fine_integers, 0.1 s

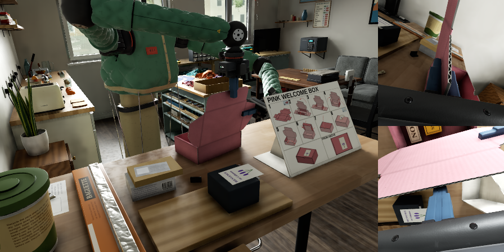R 819 -155 277, 0 0 -100, 11 99 0, 0. L 781 -42 169, -11 -99 -1, -97 10 24, 2. Base. Camera 1420 -913 526, -70 62 -36, 68 73 -5
81935,-15514,27708,-1665,-31347,66,0,78063,-4178,16863,12486,-10922,9462,232,0,0,0

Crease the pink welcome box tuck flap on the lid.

81820,-15555,27595,-1674,-31375,50,0,77995,-4180,16887,12445,-10892,9461,0,0,3,4
